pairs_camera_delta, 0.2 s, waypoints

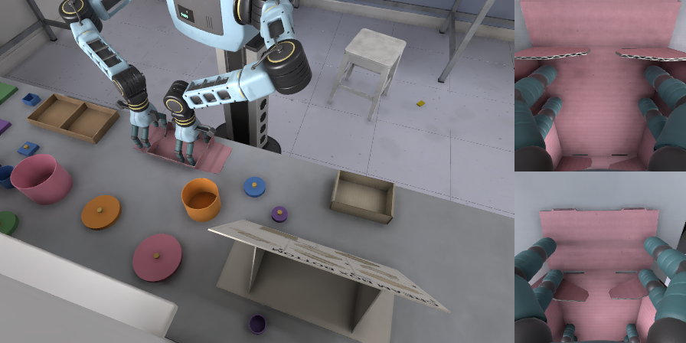R -350 -121 1005, 1 57 82, 34 -77 53, 83, tips 19 -50 131, 19 50 131, -19 50 131, -19 -49 131. L -206 -73 980, 1 56 83, -35 78 -53, 83, tips 19 50 131, 19 -50 131, -19 -50 131, -19 50 131. Base. Camera 781, -1 -57 -82

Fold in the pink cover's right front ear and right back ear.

R: position x=+25 y=+10 z=-4 grip=+1 thumb thumb_x=+0 thumb_y=+0 thumb_z=+0 index index_x=+0 index_y=+0 index_z=+0 middle middle_x=+0 middle_y=+0 middle_z=+0 ring ring_x=+0 ring_y=-2 ring_z=+0 | L: position x=+1 y=+6 z=+10 rotation rx=-0.2 ry=+0.0 rz=-0.3 grip=-1 thumb thumb_x=+0 thumb_y=-2 thumb_z=+0 index index_x=+0 index_y=+0 index_z=+0 middle middle_x=+0 middle_y=+2 middle_z=+1 ring ring_x=+0 ring_y=+2 ring_z=+0
